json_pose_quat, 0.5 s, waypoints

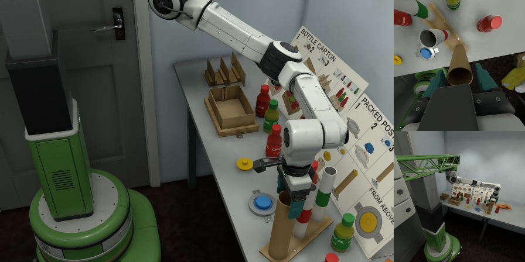R 527 -563 234, 0 0 -100, 1 -100 0, 74. Base. Camera 137 -1266 1148, 16 73 -66, 98 -20 1
{"arm": {"position": [0.527, -0.563, 0.234], "rotation": [0.001, -1.000, -0.003, -0.002], "gripper": 0.074}, "base": [0.000, 0.000, 0.000]}

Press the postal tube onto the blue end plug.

{"arm": {"position": [0.528, -0.563, 0.218], "rotation": [0.000, -1.000, 0.003, -0.002], "gripper": 0.021}}
